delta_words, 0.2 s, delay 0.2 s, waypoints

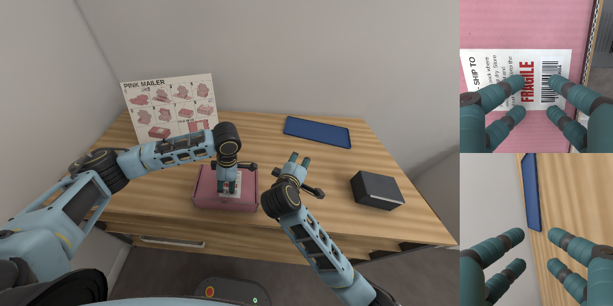R 227 431 333, 51 39 77, -21 92 -33, 22, tips 19 -19 131, 19 19 131, -19 19 131, -19 -19 131. L -8 501 298, 0 100 -1, -9 -1 -100, 22, tips 19 19 131, 19 -19 131, -19 -19 131, -19 19 131. Base. Head 8 48. Camera 1396, 0 74 67, 100 0 0

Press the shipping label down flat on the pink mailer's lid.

R right 1 down 1 away 1 open 1t500500500i500501500m500499500r500500500 L left 2 down 10 tipaway 0 open 1t500501500i500500500m500500500r500500500 B500500499
